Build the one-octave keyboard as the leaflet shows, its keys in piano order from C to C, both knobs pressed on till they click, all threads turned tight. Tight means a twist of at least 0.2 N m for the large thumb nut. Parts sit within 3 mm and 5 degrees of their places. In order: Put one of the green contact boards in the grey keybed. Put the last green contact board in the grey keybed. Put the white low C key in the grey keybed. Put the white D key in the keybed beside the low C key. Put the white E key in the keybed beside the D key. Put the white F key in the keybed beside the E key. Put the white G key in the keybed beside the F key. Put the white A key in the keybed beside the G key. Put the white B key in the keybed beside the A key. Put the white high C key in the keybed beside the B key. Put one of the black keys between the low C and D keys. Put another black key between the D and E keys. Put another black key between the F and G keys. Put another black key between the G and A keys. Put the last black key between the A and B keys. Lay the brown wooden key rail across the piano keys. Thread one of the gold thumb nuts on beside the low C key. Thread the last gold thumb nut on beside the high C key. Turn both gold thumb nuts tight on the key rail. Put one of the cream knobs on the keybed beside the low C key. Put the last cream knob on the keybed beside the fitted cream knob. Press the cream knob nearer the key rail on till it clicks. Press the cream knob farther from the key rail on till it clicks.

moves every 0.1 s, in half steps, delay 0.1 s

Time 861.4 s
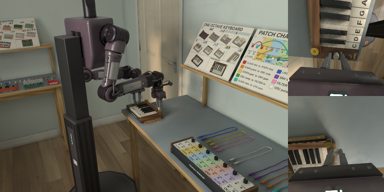C522 R517681643506600504543501410018e444627583 L478691696500600500410500456029e392631685

L498482499
L498480499
L497484497
hold
hold
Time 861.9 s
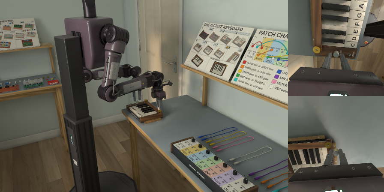C522 R517681643506600504543501410018e444627583 L478687695500600500410500456029e392631682

L497500500503500500471
hold
L498498499500500500500
hold
hold
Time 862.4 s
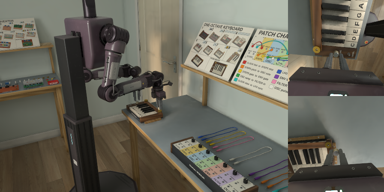C522 R517681643506600504543501410018e444628583 L478687695500600501410500456013e392631683

L497500500
L497502500
L497508500
L500514500
L500520500
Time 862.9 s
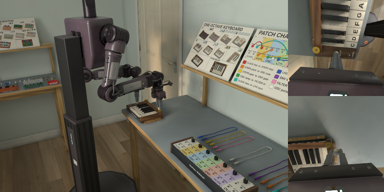C522 R517681643506600504543501410018e444627583 L478688695500600500410500456000e392631683

L499524502
L499532502
L499538502
hold
hold
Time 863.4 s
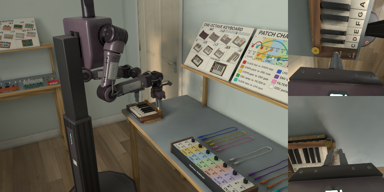C522 R516681643506600504543501410018e444627584 L478689695501600501410501456000e392631685

L497514500
L497494500
L499482502
L498476499
hold
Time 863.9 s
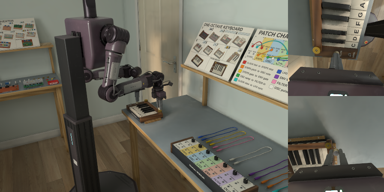C522 R517682644506600504543501410018e444628584 L479688696499600500410499456000e392631683

L494494498
hold
hold
hold
hold
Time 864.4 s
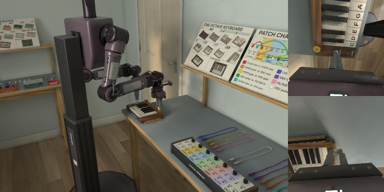C522 R517681643506600504543501410018e444628583 L478686695500600500410500456000e392631682

hold
Le493500502
L498500499
Le489500504
hold
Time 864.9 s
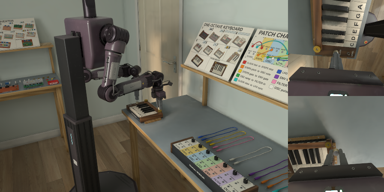C522 R517681643506600504543501410018e444627583 L478686695500600500410500456000e390631683

Le490500505
hold
hold
R491498508 L488496508500500500540e488500508
R480498517 L476496519500500500540e478500504
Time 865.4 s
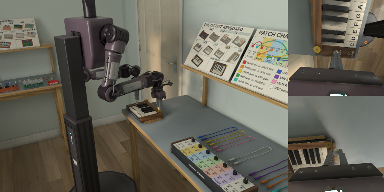C522 R517681644506600504543501410018e444627583 L478686695500600500410500456000e388631684

R464500532499500502500 L453494536500500500540
R448500550 L436490553501500498540
R434498567499500502500 L420490565501500498540
R423500576499500504500 L410488573500500500528
R418500580 L406488578
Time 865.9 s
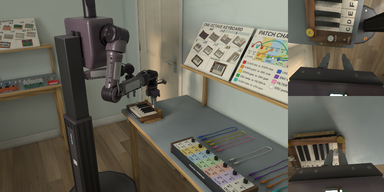C522 R506681655505600503543500410018e451628579 L464684706501600500410501456047e377630681

R419500581500500503500 L406488578
R419500581499500504500 L406486578
R419498581499500504500 L408486576
R422498578 L418488567
R427500572500500503500 L430490556
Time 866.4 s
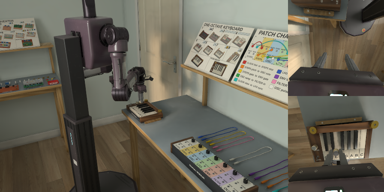C522 R481682679502600501543500410018e464631592 L436680730501600500410501456060e373627665

R439504558499500504500 L450494539
R456506541 L472496523
R476514522 L488496508
R492520506
R498516499
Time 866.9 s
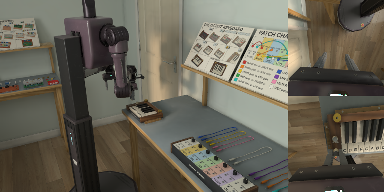C522 R469684692500600500543500410018e463631602 L426679738500600500410500456060e376627663

R500508497 L501498498500500500500
R500504497
R500504497
hold
hold
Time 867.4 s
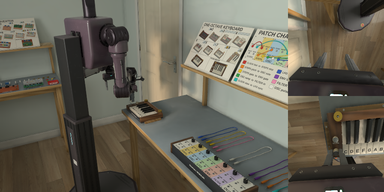C522 R469687692500600500543500410018e462631602 L427679738500600500410500456060e377627663

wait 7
R501498496
hold
R500500497
hold
hold
R494500495
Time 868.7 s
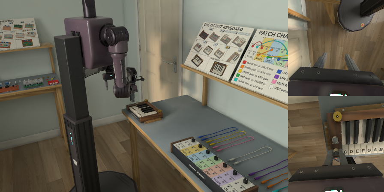C522 R469687691500600500543500410018e462631602 L427679738500600500410500456060e376627663

R488500492
R487502491
R488502492
R494504495
R498508496
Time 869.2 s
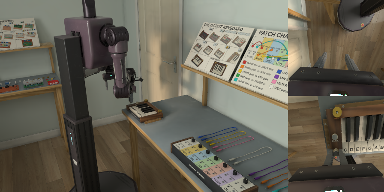C522 R467687690500600500543500410018e462631600 L427679738500600500410500456060e376627663

R500508497
R498508499
R498508499
R500508497
R500508497
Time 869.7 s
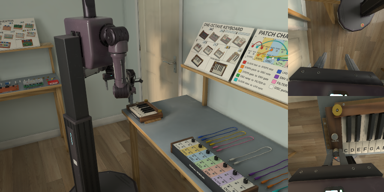C522 R467690690500600500543500410018e461631600 L427679738500600500410500456060e376627663

R498506499
R498504499
hold
hold
hold
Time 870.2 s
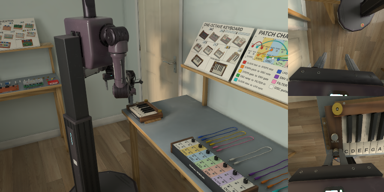C522 R467691690500600500543500410018e461631600 L427679738500600500410500456060e376627663

R500498497500500500510
hold
hold
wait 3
R498494499
R498488499
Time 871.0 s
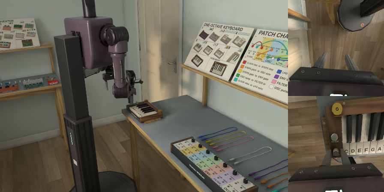C522 R467691690500600500543500410028e461631600 L427679738500600500410500456060e376627663

R501482498
R501480498
R500484497
hold
hold
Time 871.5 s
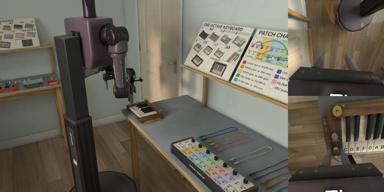C522 R467687690500600500543500410028e462631600 L427679738500600500410500456060e376627663

R500498497500500500471
hold
hold
hold
hold
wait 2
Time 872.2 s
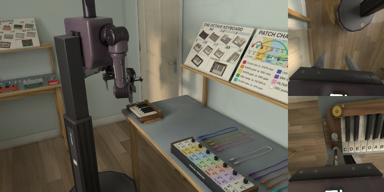C522 R467687690500600500543500410000e462631600 L427679738500600500410500456060e376627663

hold
R501500498
R501508498
R498516499
R497520497
R498526496
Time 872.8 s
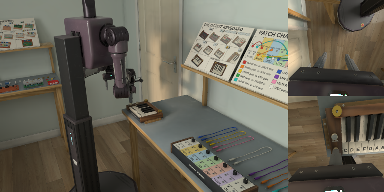C522 R467689690500600500543500410000e461631600 L427679738500600500410500456060e377627663

R498534496
R498540496
R498540496
hold
hold
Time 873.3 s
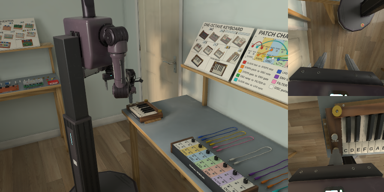C522 R467689690500600501543501410000e461631601 L426679737500600500410500456060e377627663

R498516496
R498496496
R497484497
R497478497
hold
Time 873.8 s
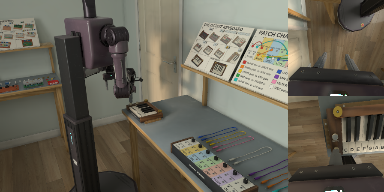C522 R467687691500600500543500410000e462631601 L427679739500600500410500456060e377628663

R500494494
hold
hold
hold
hold
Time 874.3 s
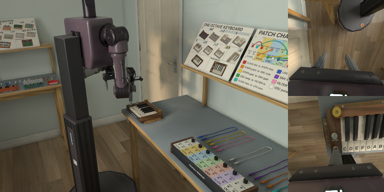C522 R467686690500600500543500410000e462631600 L427679738500600500410500456060e377627663

R508498488500500500540
R518496476500500500540
R537494458500500500540
R554492438500500500540
R568490421504500498540
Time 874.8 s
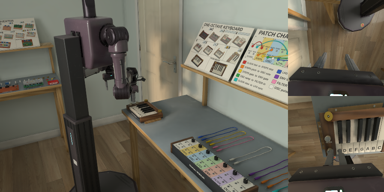C522 R473685683500600500543500410022e462631596 L427679738500600500410500456060e377627663

R577488414507500498531
R580486411505500497500
R581486409504500495500
R581488409501500496500
R581490409498500496500
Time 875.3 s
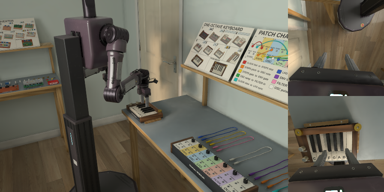C522 R497681657502600505543503410060e449627577 L427679738500600500410500456060e377627663

R580490411498500496500
R579488412500500494500
R571490421500500494500
R560492433500502494500
R543494453500502494500
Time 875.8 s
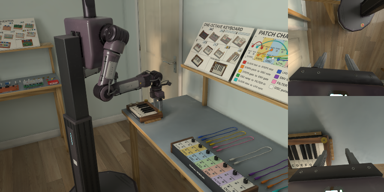C522 R518679634507600504543501410060e438626584 L427679738500600500410500456060e377627663

R526496473
R510498488
hold
hold
hold
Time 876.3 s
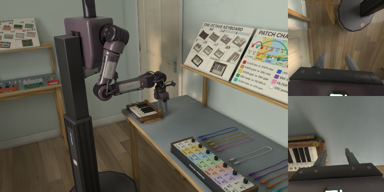C522 R521678631508600504543500410060e437626585 L427679738500600500410500456060e377627663

hold
R499500502
hold
hold
hold
hold
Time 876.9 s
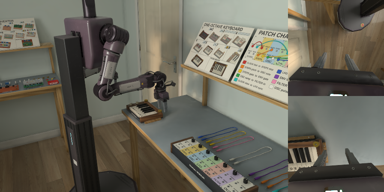C522 R521678631508600504543500410060e438626585 L427679738500600500410500456060e377627663

hold
hold
hold
hold
hold
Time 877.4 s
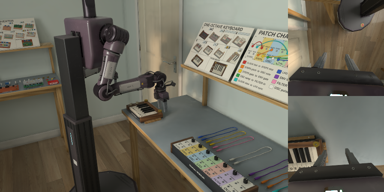C522 R521678631508600504543500410060e438626585 L427679738500600500410500456060e377627663

done
